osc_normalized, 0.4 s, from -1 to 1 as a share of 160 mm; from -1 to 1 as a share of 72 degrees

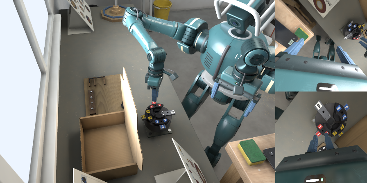R 409 -153 137, 11 15 -98, 89 42 16, 24. L 401 150 323, 0 0 -100, 0 -100 0, 110. Base. Camera 985 250 878, -52 -47 -71, -68 74 2

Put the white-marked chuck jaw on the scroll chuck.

[-0.050, -0.388, -0.092, 0.148, -0.001, -0.312, 0.56, 0.000, 0.000, 0.000, 0.000, 0.000, 0.000, -1.00, 0.000, 0.000, 0.000]
